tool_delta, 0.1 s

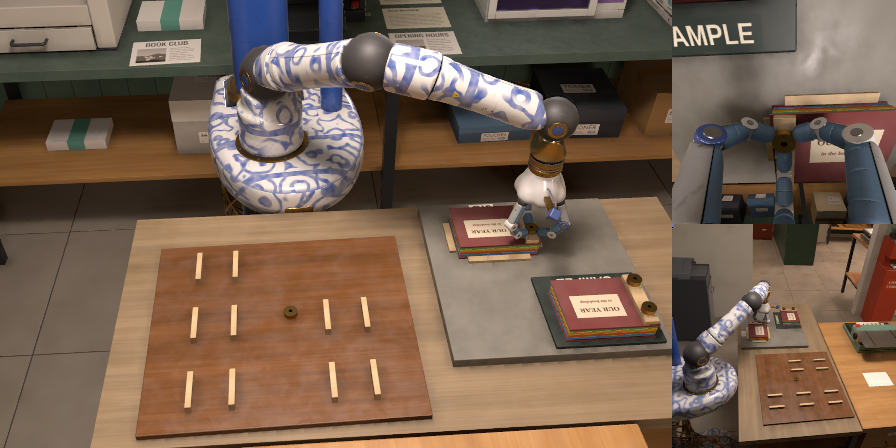R 368 934 1041, 0 100 -1, -88 1 47, 21, tips 0 -19 133, 17 9 133, -15 9 134. Base. Camera 995, 0 66 75, 100 0 0

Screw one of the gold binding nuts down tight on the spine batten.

R500500500500500528485t500503497i494498496m506496495 B500500500
